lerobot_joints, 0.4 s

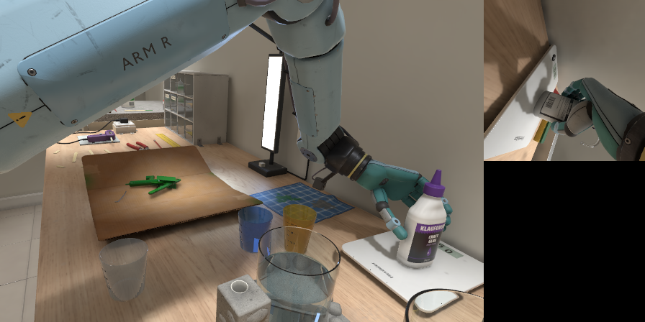R joints 3 53 24 87 -96 77 62, 922 -119 878, -23 -83 -51, 97 -26 -1, 58, tips 16 10 124, 21 83 125, 4 83 125, -12 83 121, -27 83 110. Torso joints 553. Camera 411 -321 1133, 52 80 -31, 85 -53 6
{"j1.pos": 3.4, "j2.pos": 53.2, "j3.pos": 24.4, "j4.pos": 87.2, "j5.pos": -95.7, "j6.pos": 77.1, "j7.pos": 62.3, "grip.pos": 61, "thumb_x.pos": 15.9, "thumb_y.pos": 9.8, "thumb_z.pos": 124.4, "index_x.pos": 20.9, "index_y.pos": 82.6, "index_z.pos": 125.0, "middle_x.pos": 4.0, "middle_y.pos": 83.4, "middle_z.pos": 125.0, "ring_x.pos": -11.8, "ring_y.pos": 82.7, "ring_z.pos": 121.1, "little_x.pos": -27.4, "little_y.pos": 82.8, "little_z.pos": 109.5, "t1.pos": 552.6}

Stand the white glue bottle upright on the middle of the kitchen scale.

{"j1.pos": 3.3, "j2.pos": 53.5, "j3.pos": 24.3, "j4.pos": 87.2, "j5.pos": -95.8, "j6.pos": 77.2, "j7.pos": 62.6, "grip.pos": 45, "thumb_x.pos": 14.4, "thumb_y.pos": 30.8, "thumb_z.pos": 121.7, "index_x.pos": 21.0, "index_y.pos": 70.8, "index_z.pos": 124.0, "middle_x.pos": 4.1, "middle_y.pos": 76.9, "middle_z.pos": 124.0, "ring_x.pos": -12.4, "ring_y.pos": 80.5, "ring_z.pos": 121.7, "little_x.pos": -27.3, "little_y.pos": 82.8, "little_z.pos": 109.5, "t1.pos": 552.7}
